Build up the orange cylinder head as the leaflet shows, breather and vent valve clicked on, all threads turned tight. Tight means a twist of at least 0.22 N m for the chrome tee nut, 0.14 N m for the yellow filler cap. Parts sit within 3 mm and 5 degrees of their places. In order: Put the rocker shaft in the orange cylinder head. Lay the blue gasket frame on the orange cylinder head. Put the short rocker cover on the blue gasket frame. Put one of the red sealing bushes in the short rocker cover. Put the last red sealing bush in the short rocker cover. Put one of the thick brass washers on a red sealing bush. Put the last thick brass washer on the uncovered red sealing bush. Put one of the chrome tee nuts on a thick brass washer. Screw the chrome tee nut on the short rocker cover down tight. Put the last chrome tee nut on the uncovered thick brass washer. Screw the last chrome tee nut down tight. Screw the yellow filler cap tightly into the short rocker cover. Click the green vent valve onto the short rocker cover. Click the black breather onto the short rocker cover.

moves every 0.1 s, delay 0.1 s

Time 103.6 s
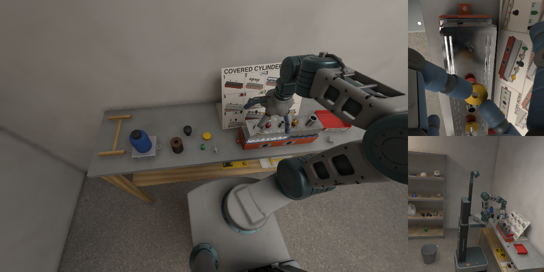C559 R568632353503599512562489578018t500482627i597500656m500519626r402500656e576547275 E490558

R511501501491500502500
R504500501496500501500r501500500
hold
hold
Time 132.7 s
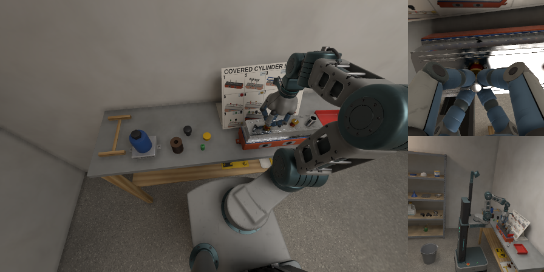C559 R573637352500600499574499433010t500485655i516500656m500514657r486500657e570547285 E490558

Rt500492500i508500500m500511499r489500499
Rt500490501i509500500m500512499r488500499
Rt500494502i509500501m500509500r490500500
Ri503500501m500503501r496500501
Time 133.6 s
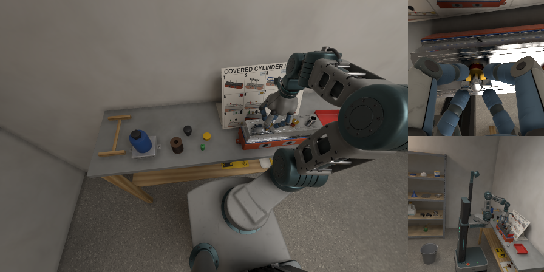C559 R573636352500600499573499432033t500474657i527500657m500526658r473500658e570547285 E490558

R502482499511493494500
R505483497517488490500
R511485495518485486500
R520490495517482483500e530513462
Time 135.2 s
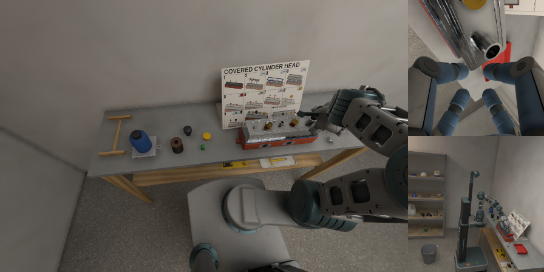C559 R628632346545582536570443542034t500473657i527500657m500526658r474500658e577546263 E490558

R542507495480479502500e522506526
R535505494481482506500
R524503493486487506500
R513501497492493505500
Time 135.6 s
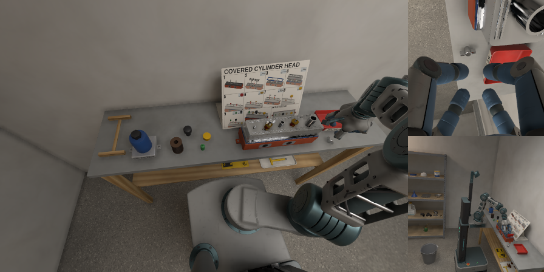C559 R645635344534591523552461576034t500473657i527500657m500526658r474500658e585548274 E490558

R505500499
hold
R500499499500500500500
hold
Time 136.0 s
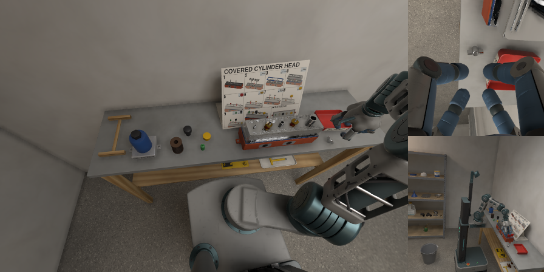C559 R649635342528594519548469582034t500473657i527500657m500526658r474500658e588549277 E490558

R500500500
R501503501
R504509504498500502500
R510518507495500506500
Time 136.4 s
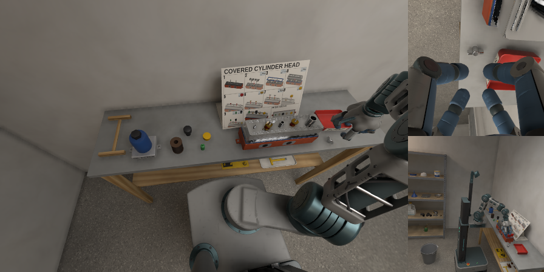C559 R649636342528594519548469582034t500473657i527500657m500526658r474500658e588549278 E490558

R518529512491500513500
R522539514489500517500
R522548514490500517500
R517550510492500512500
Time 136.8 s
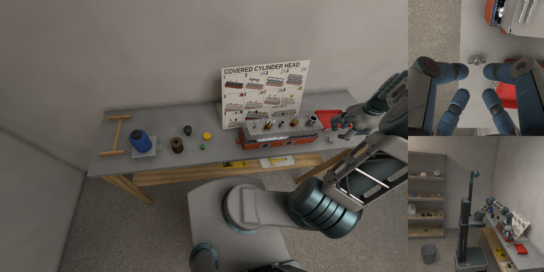C559 R655647346512599507552488584034t500473657i527500657m500526658r474500658e601557293 E490558

R509545505496500506500
R502535502
R499522500
R499512500
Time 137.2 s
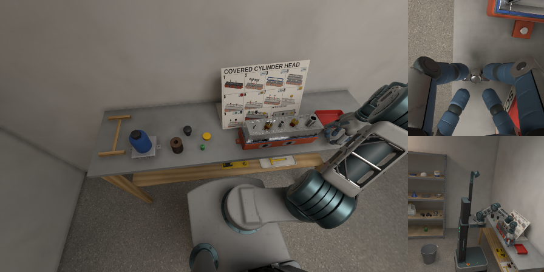C559 R659666349500600499553501585034t500473657i527500657m500526658r474500658e613568304 E490558

R500505500
hold
hold
hold
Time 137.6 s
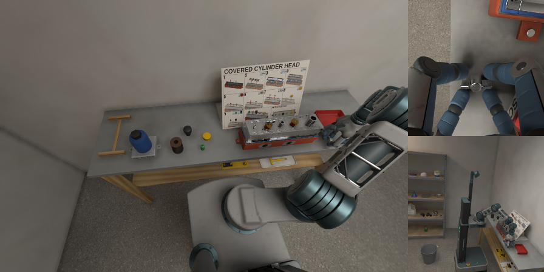C559 R659670349500600500553500585034t500473657i527500657m500526658r474500658e613569305 E490558

Rt500505500i495500500m500494500r506500500
hold
Rt500505500i495500500m500494500r506500500
Rt500505500i495500500m500493499r506500500
Rt500505500i495500500m500494500r506500500
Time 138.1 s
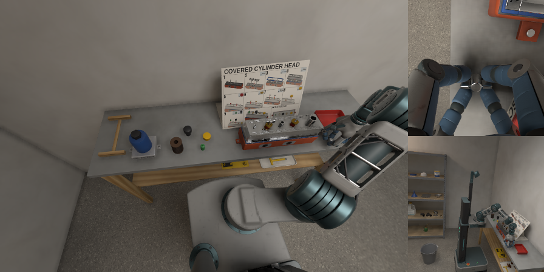C559 R659669349500600500553500585024t500478657i522500657m500521658r479500658e613569305 E490558

Rt500505500i495500500m500494500r506500500
Rt500505500i495500500m500494500r506500500
Rt500501500i495500500m500499499r501500499
Rt500506497i491500496m500490495r510500495
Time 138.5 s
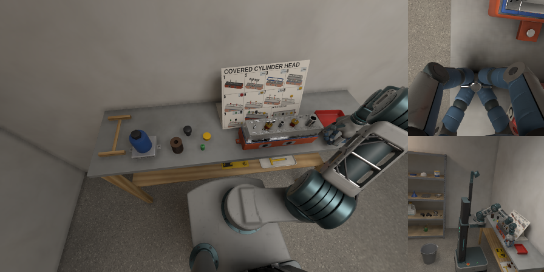C559 R659669349500600500553500585013t500483658i517500658m500515659r484500659e613569305 E490558

Rt500513492i481500488m500479487r521500487
Rt500519488i472500481m500470480r530500480
Rm500470480
R500497500t500517490
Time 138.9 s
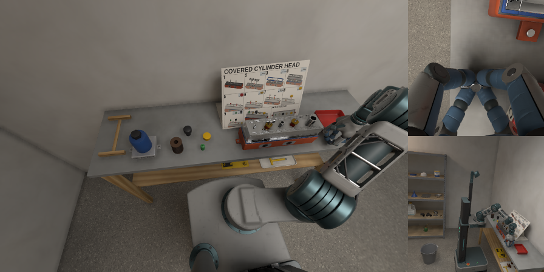C559 R659669349500600500553500585009t500485656i515500657m500514657r486500657e613569305 E490558

R500492500
R499486500501498499500
R499483498503492495500e491490487
R498482496504485491500e485486480
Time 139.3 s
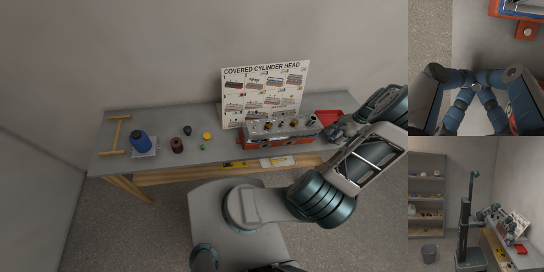C559 R659666349501600501552499586009t500486656i515500657m500514657r486500657e612568304 E490558

R498482494505480488500
R497482494505477486500
R495482493504475484500
R493480492502473482500
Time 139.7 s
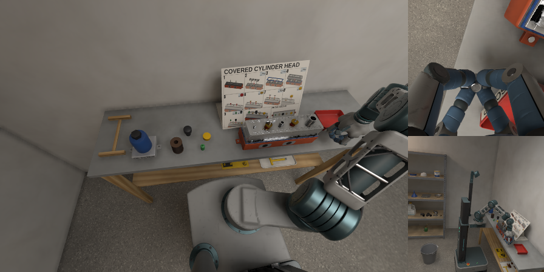C559 R659659347516598510525486596009t500486656i515500657m500514657r486500657e605561294 E490558

R490479493501473482500
R486477493499474482500
R480475493497474483500
R473472494496474485500
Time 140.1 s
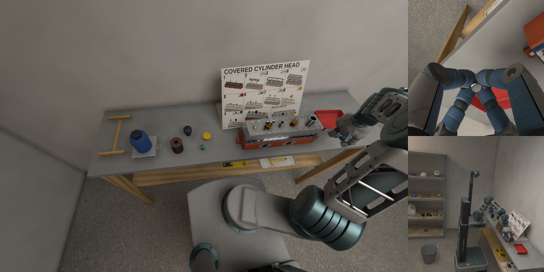C559 R655650344535591522482483597009t500486656i515500657m500514657r486500657e593553282 E490558

R465471495494475488500
R459473497492475491500
R455478501490474493500
R454484506488473495500
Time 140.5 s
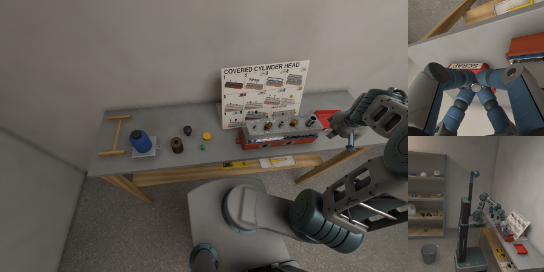C559 R641638342542585530445498583009t500486656i515500657m500514657r486500657e581548269 E490558

R454488510487472497500
R455489514486472499500
R457490517485472502500
R461490519484473505500
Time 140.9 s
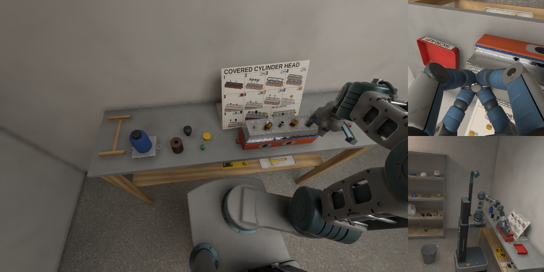C559 R622632346535588531417515553009t500486656i515500657m500514657r486500657e577546264 E490558

R467491520483474508500
R473491518482476510500
R481492515482477512500
R488494512484480512500
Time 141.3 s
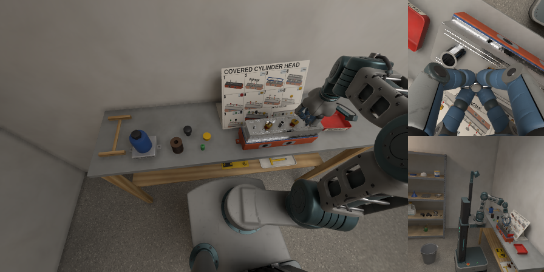C559 R607628353517597518402514514009t500486656i515500657m500514657r486500657e579547274 E490558

R494496508487485510500
R498497505491490506500t500516491i473501482m499471480r529501481
R500498502496496503500i473501482m499471480r529501481
R500500500i473501482m499471480r529501481
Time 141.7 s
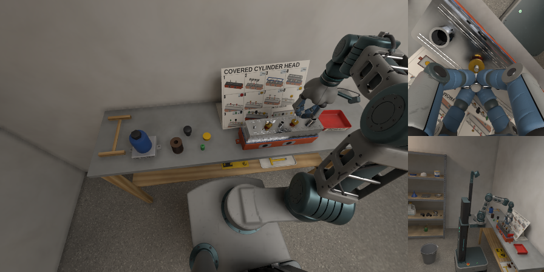C559 R603626356501600501401501489009t500486656i515500657m500514657r486500657e582549287 E490558

Ri473501482m499471480r529501481
Ri473501482m499471480r529501481
R499502500i473501482m499471480r529501481
R499508500501500499500i473501482m498471480r529501481
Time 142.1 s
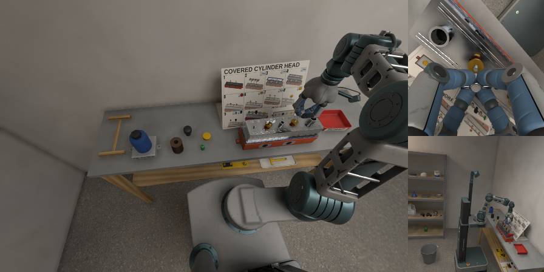C559 R603626356500600500401500489009t500486656i515500657m500514657r486500657e582549288 E490558

R499514499i473501482m498471480r529501481e501503497
R499517499i473501482m498471480r529501481
R500516500501500500500i473501482m498471480r529501481
R500513501i473501482m498471480r529501481
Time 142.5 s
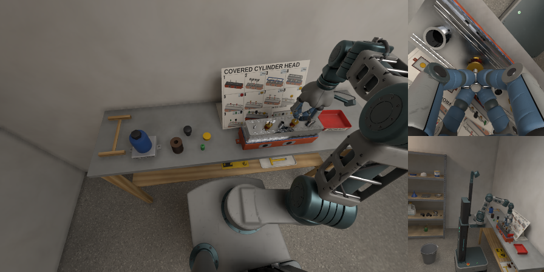C559 R602631356501600501401501489009t500486656i515500657m500514657r486500657e583550288 E490558

R500509500500504500500i473501482m498471480r529501481
R500504500500513500500i473501482m498471480r529501481
R500501500500526500500i473501482m498471480r529501481
R500500499500541500500i473501482m498471481r529501481
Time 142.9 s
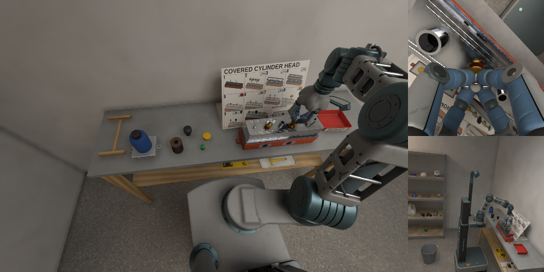C559 R602635356501600502400501497009t500485656i515500657m500513657r486500657e583550288 E490558

R500500500500550500500i473501482m498471481r529501481
R500501500500554500500i473501482m498471480r529501480
R500500500499555500500i473501482m498471480r529501480
R500500500499555500500i473501482m498471481r529501481
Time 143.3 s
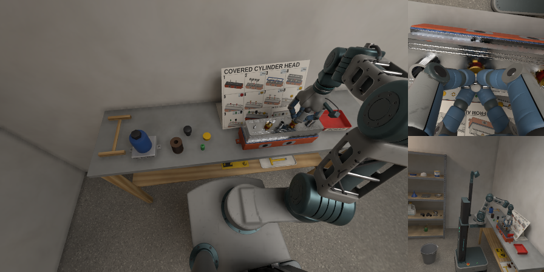C559 R603635356501600501420500561009t500485656i515500657m500514657r486500657e582549289 E490558

R500501500500549500500i473501482m498471481r529501481e501502501
R500500500500538500500i473501482m498471481r529501481
R500500500500525500500i473501482m498471481r529501481
Ri473501482m498471481r529501481
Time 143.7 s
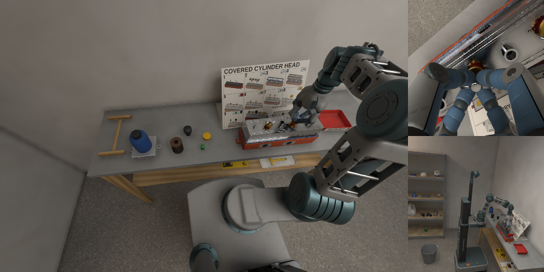C559 R603635356502600500478500598009t500485656i515500657m500514657r486500657e583549290 E490558

R499500500500503500500i473501482m498471481r529501481
Ri473501482m498471481r529501481
Ri473501482m498471481r529501481
Rt500510495i483501490m498482489r518501489
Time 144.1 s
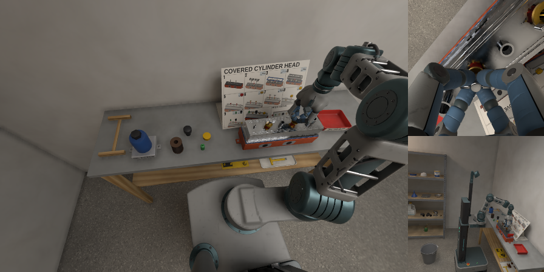C559 R603635356502600500489500599010t500485656i515500657m500514657r486500657e582549290 E490558

Rt500502499i497500498m500497498r503500498
Rt500498500i502500500m500502500r498500500
R500501500t500496500i504500500m500503500r497500500
Rt500492500i508500500m500509500r491500500
Rt500478500i522500500m500523499r477500499
Rt500479501i522500501m500524500r476500500
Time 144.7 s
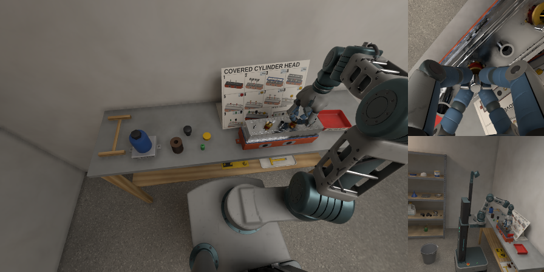C559 R603635356502600500488501599023t500478657i521500657m500521657r479500657e582549290 E490558

Rm500516500r484500500
Ri507500500
hold
R500500497
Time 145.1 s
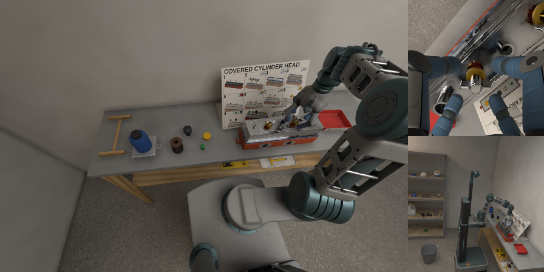C559 R603635356502600500488501599061t500460658i540500658m500540657r460500658e582549290 E490558

R501500490500500501500
R506501484
R516500483501500501500
R520500483
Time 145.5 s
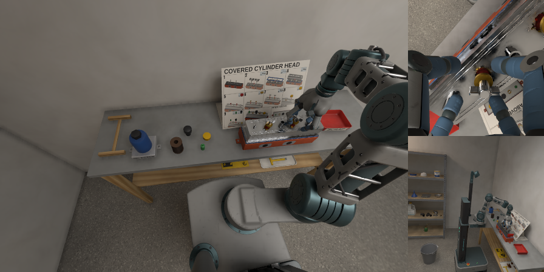C559 R604635352501600500488500599062t500460658i540500657m500540657r459500658e583549287 E490558

R513500478
R500500475
R486500479
R477500489
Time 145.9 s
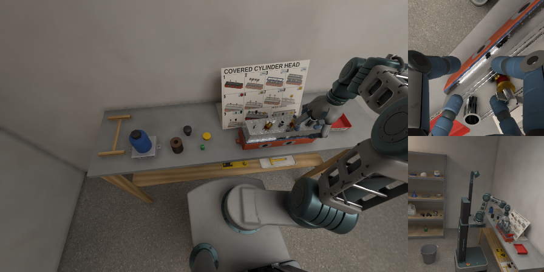C559 R608635343500600501489499599064t500460658i540500657m500543658r459500658e583548279 E490558

R473500503m500498500
R477500516
R490501526
R504501527m500504501
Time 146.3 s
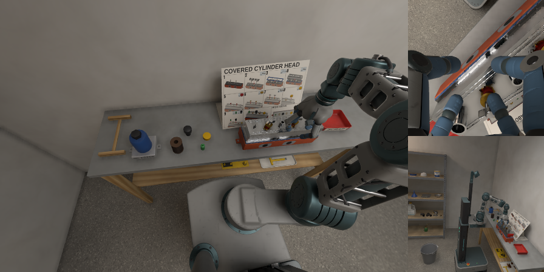C559 R599635345501600501489499599057t500460658i540500657m500536657r459500658e580547277 E490558

R518501520m500506501
R525500507
R525499492500500500500m500505501
R517500480m500502500
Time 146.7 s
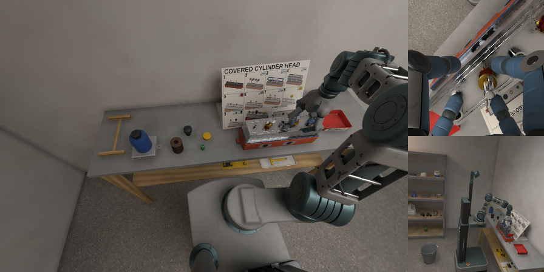C559 R606635351500600500488500599064t500460658i540500657m500543658r459500658e583548286 E490558

R504500474m500499500
R490500476m500496499
R478500485m500494499
R472500498m500493499
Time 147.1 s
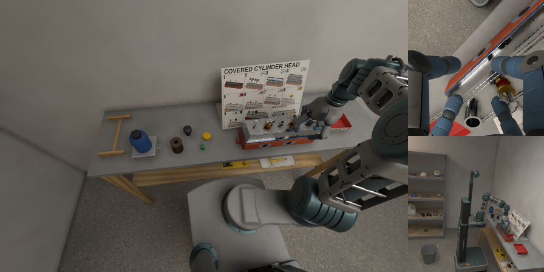C559 R607635341500600501489499599065t500460658i540500657m500544658r459500658e581547278 E490558

R474500514
R485500524m500499500
R501501527m500502501
R514501522m500505501e510506522
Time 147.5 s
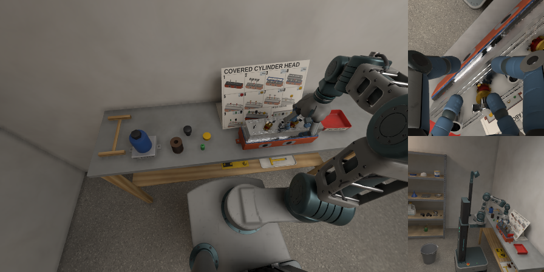C559 R599635347500600500488500599057t500460658i540500657m500535656r459500658e580547280 E490558

R523500511m500506501
R526500496m500506501
R520500483
R508500476
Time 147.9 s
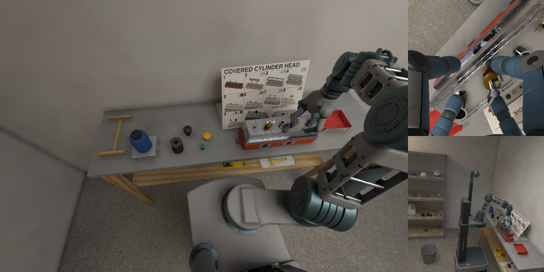C559 R608636349500600500488500599065t500460658i540500657m500544658r459500658e584549285 E490558

R494499474
R482500482m500495499
R474500494m500493499
R472500509m500496499
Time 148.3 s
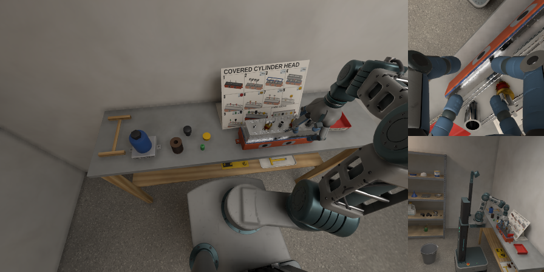C559 R605635341500600501489499599063t500460658i540500657m500542658r459500658e581548277 E490558

R482500522m500498500
R496501527
R511501524m500504501
R521500515m500506501
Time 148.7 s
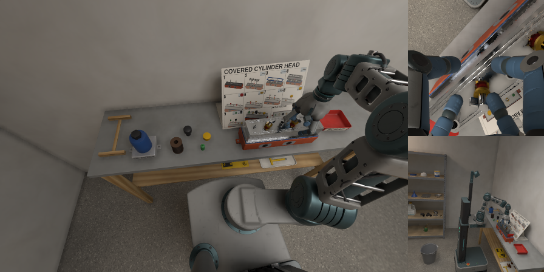C559 R600635349500600500488500599056t500460658i540500657m500535656r459500658e581548281 E490558

R526500501m500507501
R523500487
R511500476
R498500474
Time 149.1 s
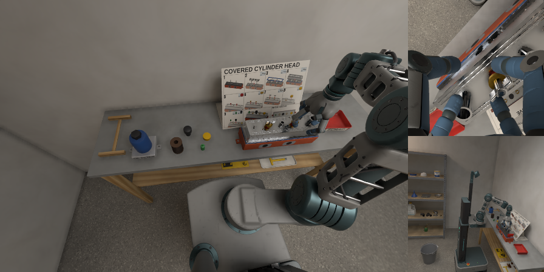C559 R609635348500600500488500599066t500460658i540500657m500545658r459500658e584549284 E490558

R484500479m500496500
R476500490m500494500
R472500505m500495500
R478500518
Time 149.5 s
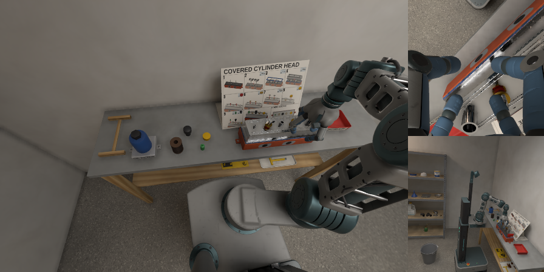C559 R603635341500600500489500599061t500460658i540500657m500540658r459500658e581547276 E490558

R492501526
R506501526
R519500518m500505501
R526500505m500506501
